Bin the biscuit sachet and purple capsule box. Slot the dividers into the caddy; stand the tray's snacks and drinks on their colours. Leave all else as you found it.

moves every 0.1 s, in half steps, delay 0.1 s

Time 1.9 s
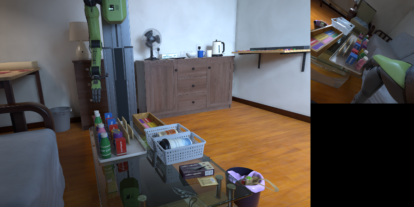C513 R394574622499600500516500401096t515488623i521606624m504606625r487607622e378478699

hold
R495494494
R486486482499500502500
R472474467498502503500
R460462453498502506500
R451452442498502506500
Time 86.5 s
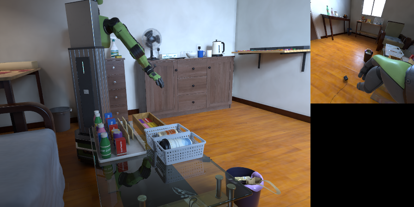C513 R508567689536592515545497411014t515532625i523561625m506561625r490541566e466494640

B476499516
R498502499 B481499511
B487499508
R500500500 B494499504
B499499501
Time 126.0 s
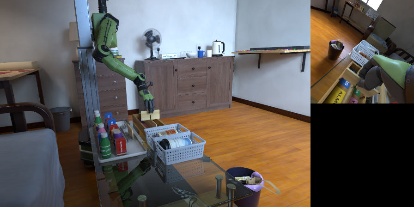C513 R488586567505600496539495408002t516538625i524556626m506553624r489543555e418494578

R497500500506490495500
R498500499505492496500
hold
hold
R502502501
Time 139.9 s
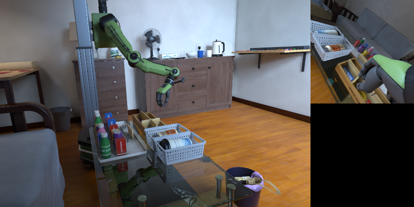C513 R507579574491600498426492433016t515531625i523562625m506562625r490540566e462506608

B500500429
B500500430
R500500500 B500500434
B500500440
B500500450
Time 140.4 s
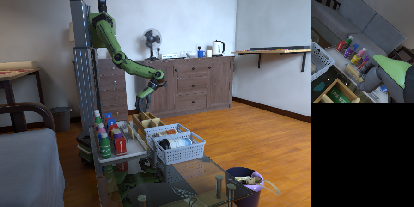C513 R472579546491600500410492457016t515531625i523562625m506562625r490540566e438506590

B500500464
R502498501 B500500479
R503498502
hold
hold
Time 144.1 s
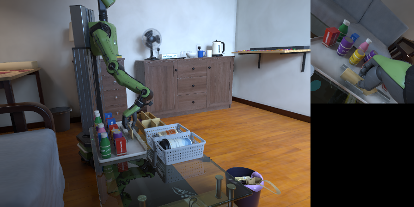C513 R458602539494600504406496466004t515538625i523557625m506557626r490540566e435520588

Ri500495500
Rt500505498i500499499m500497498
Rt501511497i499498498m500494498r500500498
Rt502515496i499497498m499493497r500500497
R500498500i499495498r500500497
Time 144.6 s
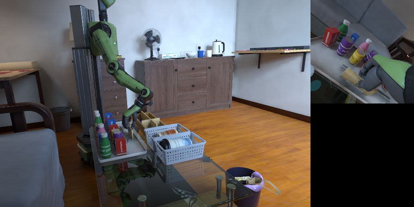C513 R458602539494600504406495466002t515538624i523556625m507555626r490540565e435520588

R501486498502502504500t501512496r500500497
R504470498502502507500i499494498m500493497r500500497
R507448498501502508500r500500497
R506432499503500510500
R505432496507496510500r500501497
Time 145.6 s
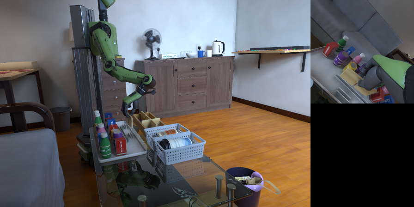C513 R458580534482598509413489452001t515539624i524556625m507555626r490542557e428518582

R477490498488466496500m499492496r500501499
R474488508486466495500
R469486519486468495500
R464484528488468496500
R459480539490466497500
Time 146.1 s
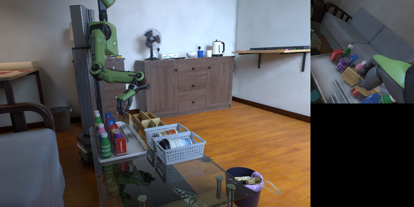C513 R450577536486599491432484428001t515539624i524556625m506555626r490543556e404522580

R453478547491466496500
R443474558492466497500
R436472567494466498500
R433470572498468499500
R431472571503472500500
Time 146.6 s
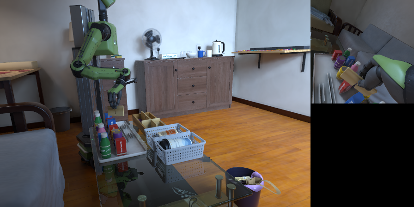C513 R434569552493598481458480412001t515539624i524556625m506555626r490543556e376513577

R430482573507474500500
R432494569513478502500
R444516553515484503500
R460536535518490503500
R477544521513496502500
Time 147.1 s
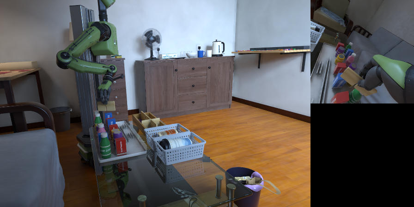C513 R419569567495599489475488404001t515539624i524556625m506555626r490543556e362501575

R490538507509500501500
R499522502
R502508501
hold
R500500500500500500500
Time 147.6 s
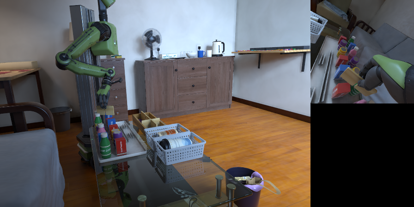C513 R417576569494600495475494403001t515539624i524556625m506555626r490543556e358503579

B500500501
B500500507
B500500519
B500500534
R502500501 B500500547
B500500557
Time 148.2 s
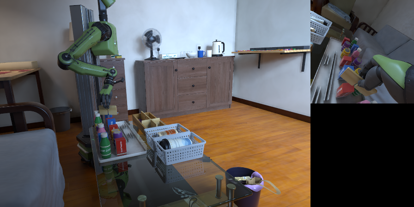C513 R425576571495600495482494402001t515539624i524556625m506555626r490543556e368503576

R502498501 B500500565
B500500570
B500500573
B500500574
B500500572
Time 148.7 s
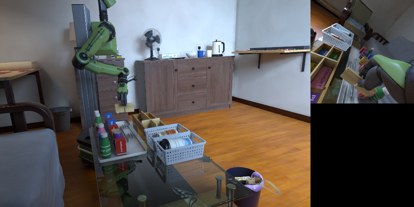C513 R449575582496600494505494400001t515539624i524556625m506555626r490543556e390503574

B500500567
B500500558
B500500548
B500500537
Rt501511496i499493497 B500500524
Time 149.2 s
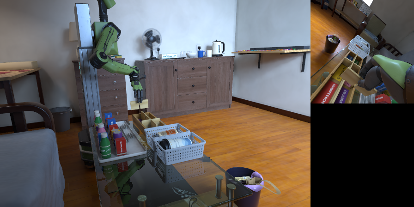C513 R471575599498600493530494405001t515539624i524556625m506555626r490543556e418503577

R498500499 B500500510
hold
R498500499
hold
hold
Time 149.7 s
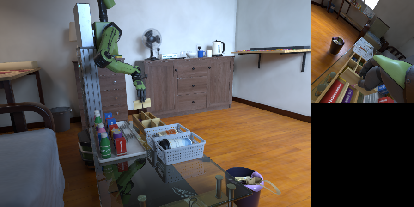C513 R473576602498600493533494406001t515538624i524555625m506555625r490543556e419503578

R507510490499498502500
R514522481496498502500
R519530474496498502500
R520532470498498503500
R518524476498496503500
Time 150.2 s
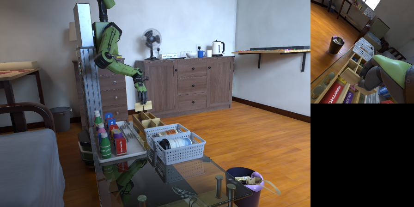C513 R476580598497600491534493406001t515538624i524555625m506555625r490543556e420504578

R512516484
R504508491499500502500
hold
R501498498
hold
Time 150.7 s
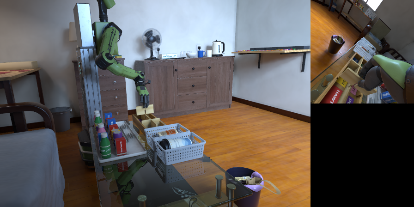C513 R478584594495599489536492407001t515538624i524555625m506555625r490543556e421505579

hold
R500498500500500500500
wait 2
R500502503
R502506504500500503500
R502506501
R500504500
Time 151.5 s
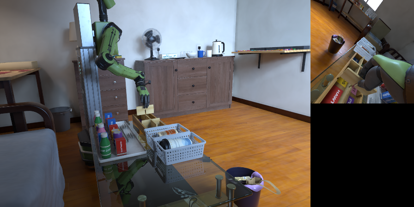C513 R479585594494599489536492407001t515538624i524555625m506555625r490543556e421507580

R500506500
R500508500502500501500
R500506500
hold
hold
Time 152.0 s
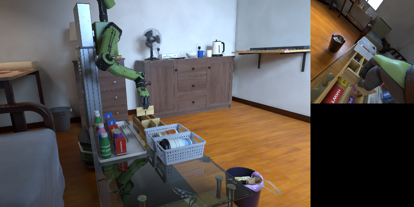C513 R479586594493599490536493407001t515538624i524555625m506555625r490543556e421507580

R500502500
R500504500
R500506500
R500508500502500501500
R501510498
R501512498
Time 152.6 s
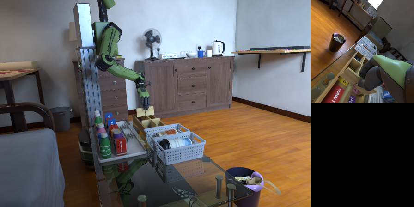C513 R479588594493599491536494407001t515538624i524555625m506554625r490543556e420508581

R501512498502500501500
R501510498
R500506500
hold
hold
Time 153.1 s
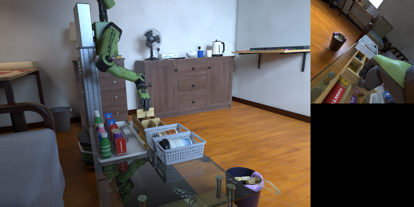C513 R479590594492599491536495407001t515538624i524555625m506554625r490543556e420509582

hold
R500502497501500498500
R501502496
R501502496
hold
hold
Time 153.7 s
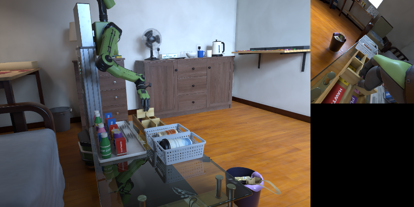C513 R479590593493599492536495407001t515538624i524555625m506554625r490543556e420509582

R501504498
R501506498
R501508498502498501500
R500510500
R498508499
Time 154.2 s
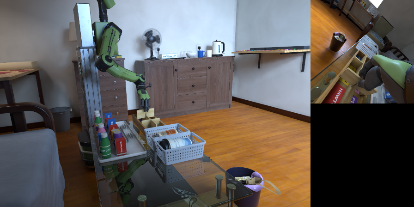C513 R479591593493599492536496407001t515538624i524555625m506554625r490543556e420509582

hold
hold
hold
R500504500500500500500
R500508500
R501510498502500501500
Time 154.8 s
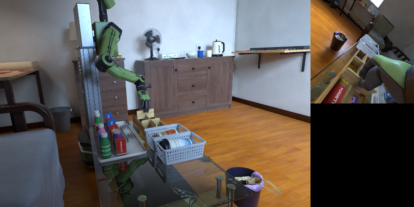C513 R479592593492599493536496407001t515538624i524555625m506554625r490543556e420510582

R501512498
R501510498
hold
hold
Rt502509498i499496499m500495498
Rt500503499i499499499m500498499
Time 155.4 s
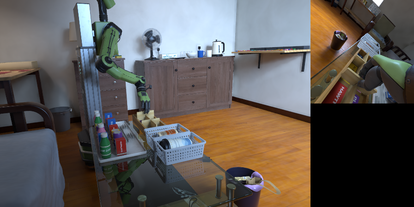C513 R479594593492599494536497407001t515538624i524555625m506554625r490543556e419511583

Rt500499500i500501500m500501500
Rt500498500i500502500m500502500
R500500500t500497500i501503500m500504500
Rt500496500i500504500m500504500
Ri500502500
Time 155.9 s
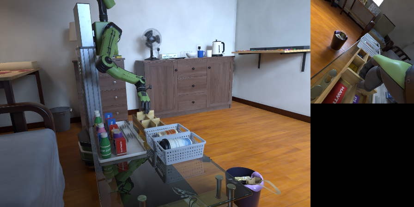C513 R479594593492599494536497407008t515535625i524557625m506557625r490543556e419511583

Ri500502501m500503500r500498504
Rr500497506
Ri500502500r500498508
R500498500m500501500
R499486502497498500500r500500504
